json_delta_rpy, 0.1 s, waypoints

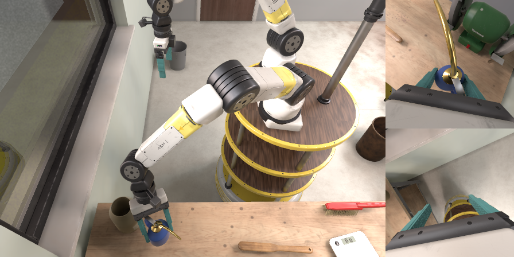R 577 77 350, 0 0 -100, 0 -100 0, 110. L 480 677 140, -27 42 -87, 84 54 0, 70. Camera 336 904 986, 9 -62 -78, -99 -16 1

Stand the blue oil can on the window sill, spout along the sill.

{"right": {"position": {"x": -0.5, "y": -0.1, "z": -0.2}, "rotation": {"roll": 0.1, "pitch": -0.1, "yaw": 0.0}}, "left": {"position": {"x": 10.1, "y": -9.6, "z": 29.8}, "rotation": {"roll": -0.1, "pitch": 0.1, "yaw": -4.0}, "grip": 0.55}}
